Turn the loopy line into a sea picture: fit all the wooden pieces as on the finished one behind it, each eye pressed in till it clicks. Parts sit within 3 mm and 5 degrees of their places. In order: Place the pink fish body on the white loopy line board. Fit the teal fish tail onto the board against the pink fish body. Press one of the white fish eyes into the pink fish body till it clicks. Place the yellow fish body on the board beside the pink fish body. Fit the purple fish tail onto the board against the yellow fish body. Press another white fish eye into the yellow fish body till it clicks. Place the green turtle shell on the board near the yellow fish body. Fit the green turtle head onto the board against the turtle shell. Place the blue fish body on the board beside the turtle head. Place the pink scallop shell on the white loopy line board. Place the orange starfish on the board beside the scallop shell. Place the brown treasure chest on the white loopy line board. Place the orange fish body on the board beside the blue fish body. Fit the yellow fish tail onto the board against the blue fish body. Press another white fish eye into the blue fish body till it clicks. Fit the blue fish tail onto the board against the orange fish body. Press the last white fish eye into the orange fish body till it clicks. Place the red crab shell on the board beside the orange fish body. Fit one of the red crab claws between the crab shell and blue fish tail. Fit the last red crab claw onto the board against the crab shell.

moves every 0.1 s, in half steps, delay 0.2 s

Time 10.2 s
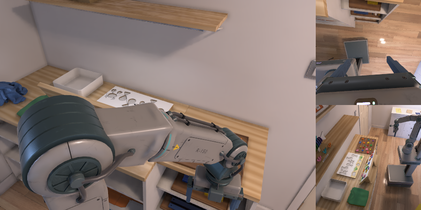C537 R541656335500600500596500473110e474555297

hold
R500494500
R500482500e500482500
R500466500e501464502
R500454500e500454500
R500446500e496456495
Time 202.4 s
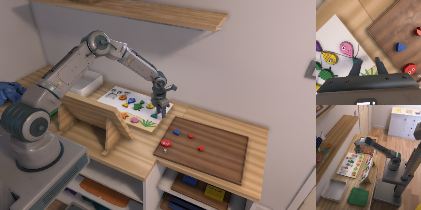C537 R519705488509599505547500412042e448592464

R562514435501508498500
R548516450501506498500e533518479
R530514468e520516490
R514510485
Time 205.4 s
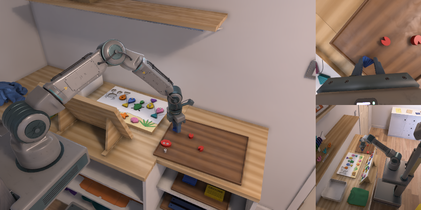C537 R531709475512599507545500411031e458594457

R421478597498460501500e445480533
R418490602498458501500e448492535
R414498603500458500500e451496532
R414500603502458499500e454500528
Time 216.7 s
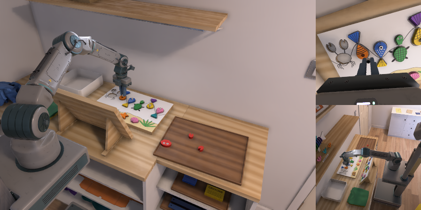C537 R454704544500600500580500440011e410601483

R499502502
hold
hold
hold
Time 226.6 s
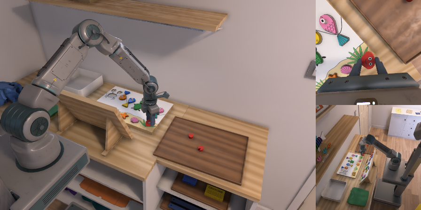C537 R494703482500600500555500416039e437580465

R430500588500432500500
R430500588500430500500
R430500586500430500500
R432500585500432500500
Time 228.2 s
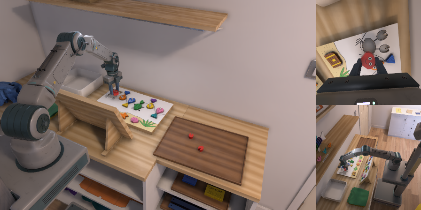C537 R438704552500600500557500582039e415599482

R489510512501490502500
R495504504
hold
hold
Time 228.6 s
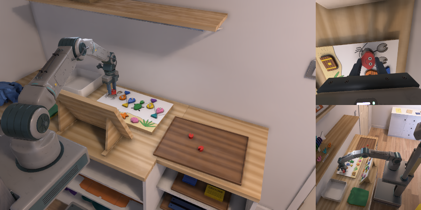C537 R436706556500600500548500588039e414604483

hold
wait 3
R500510500499498498500
R498522499
R498524499500498500500
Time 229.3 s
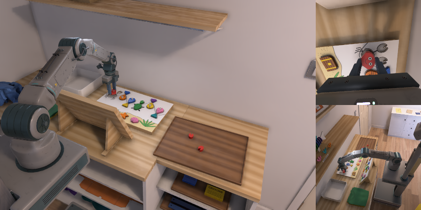C537 R436708556500600500547500588039e414604483

R498518501
R500514500
R500512500
R500510500
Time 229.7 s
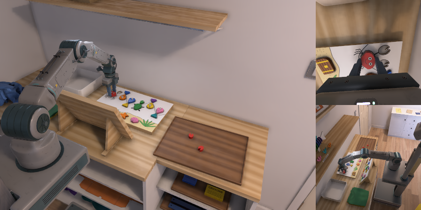C537 R435711556500600500547500588039e414607484

R500508500
hold
hold
R500506500500500500510
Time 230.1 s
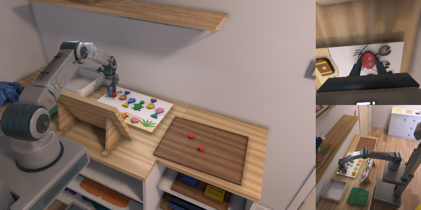C537 R435712556500600500547500588039e415608484

R500506500500500500509
hold
hold
R500498500
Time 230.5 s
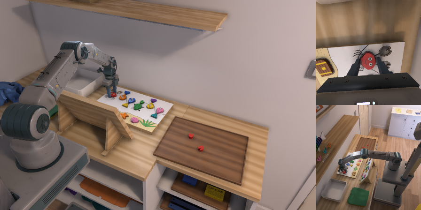C537 R435713556499600500547500588048e415608484

R500492500
R502482499
R505468496e491476497
R518464484499502498500e497464490
R540468465499504498500e514454485
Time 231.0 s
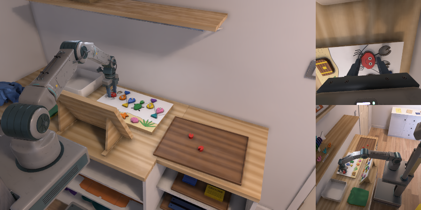C537 R436710556500600500547500588048e414606483

R566480442499506498500e531448478
R588490425498508499500e537450472
R599496414498508499500
R602498410497508497500
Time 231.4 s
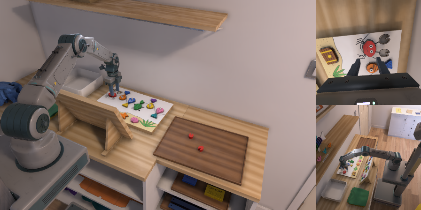C537 R448705545501600499550500586048e419595479

R602500410499508496500
R601500411499508496500
R601500411497508497500
R602500410498508499500
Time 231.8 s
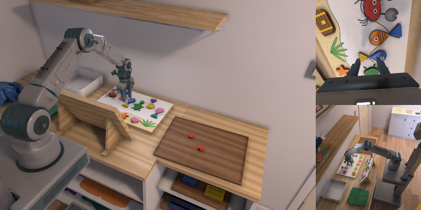C537 R467705528503600499555500584048e431588472

R602500410498508499500
R600500409497508497500e551492468
R601498411497508497500e550496466
R601500411497508497500e554500463
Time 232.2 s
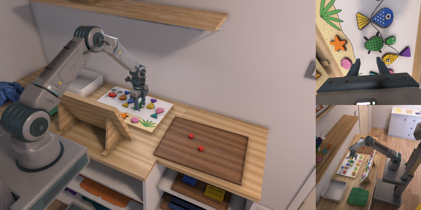C537 R488705509504600497560500580048e443585464

R602500410497510497500e555504460
R600500409497510497500e555508460
R598500410499508498500e556512458
R601500411499508498500
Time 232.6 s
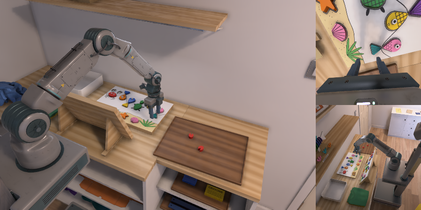C537 R509705490506600494565500576048e455586456

R602500410497508497500
R601498411497508497500
R599498412497508497500
R599500412497508497500
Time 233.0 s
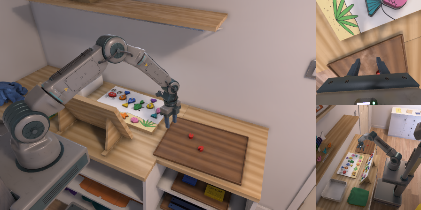C537 R530705471507599493569500572048e466590446

R593504415498508499500
R588508423499506498500
R573512436499506496500
R554516452
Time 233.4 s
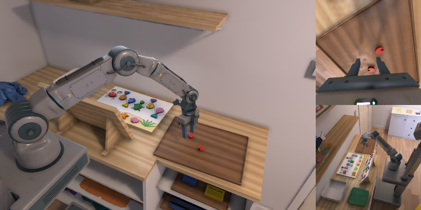C537 R551705452508599490573501568048e478599435

R534516469499502498500
R518512482
R506504494
hold
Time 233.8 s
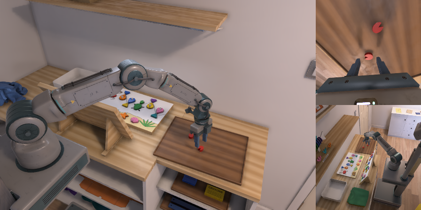C537 R561709443509599490575500566048e482607430

hold
R500500500
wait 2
R501510502498502501491
R501522502
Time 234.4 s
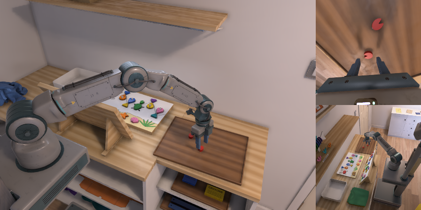C537 R561709442509599490575500566048e482607430

R501528502500502500500
R501526502
R500520500
R501512502
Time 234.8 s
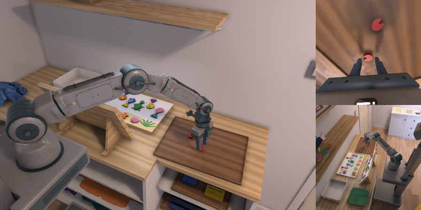C537 R562713443509599489576500565039e483611431

R500506500
hold
hold
hold
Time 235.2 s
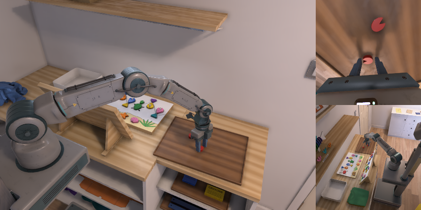C537 R562716443509599489576500565039e483613431

R500500500500500500461
hold
hold
hold
R500496500
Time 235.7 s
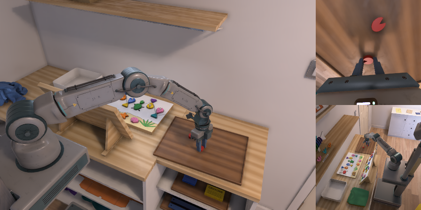C537 R562716443509599489576500565029e483613431

R500490500e495494506
R497478503500502500500e491484511
R488462510500508500500e487468512
R473450529500520500500
R449452553500538500500
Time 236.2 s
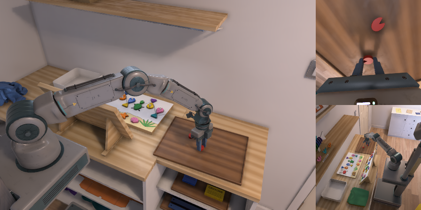C537 R561713443509599489577500564029e482609432

R428464574500552500500
R415478586500562500500
R411490592500566500500
R411496592500568500500
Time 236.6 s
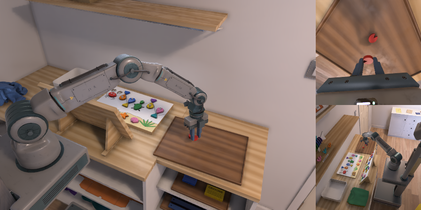C537 R547703458505599487595500533029e473600443

R411498592500568500500
R411500592500566500500e441502562
R409500592502566501500e440502558
R409500594502568501500
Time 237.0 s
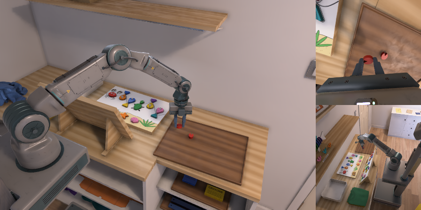C537 R531703475499599486599500490029e461598457

R411500592500568500500
R411502592500566500500
R409502594502566499500
R409500592502568499500
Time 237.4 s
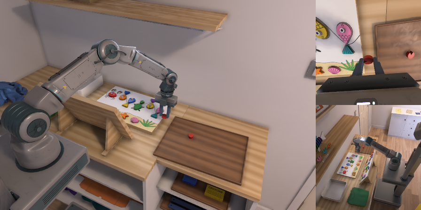C537 R512703495492599488583500444029e449599467

R411500592501568502500
R411500594501568502500
R411500594502568499500
R411498594502566499500e436518532
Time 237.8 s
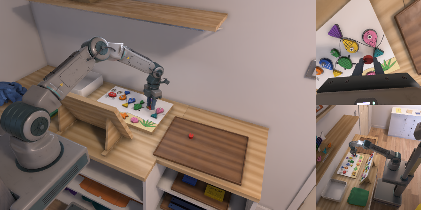C537 R493703515488599493546500411029e438601475

R409498594502566499500
R409502594500568500500
R411500594502568501500
R413500591502566501500
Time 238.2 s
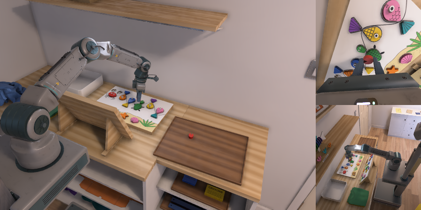C537 R472703537487599501493500400029e425606481

R414500589502564499500
R419504583500560500500
R432508571500552500500
R449514553502540501500
